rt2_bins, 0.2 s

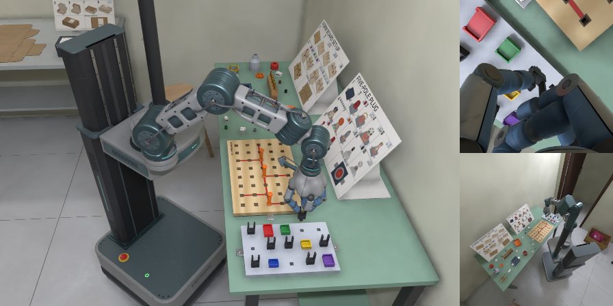R 640 70 114, 0 0 -100, 76 65 0, 20, tips 0 -18 157, -15 0 129, 0 21 158, 23 0 97. Base. Camera 934 -705 1042, -45 60 -66, 80 60 1

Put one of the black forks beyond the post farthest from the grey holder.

0 101 148 147 128 128 128 247 128 128 128 128 128 128 128 128 128 128 128 128 128 128 128
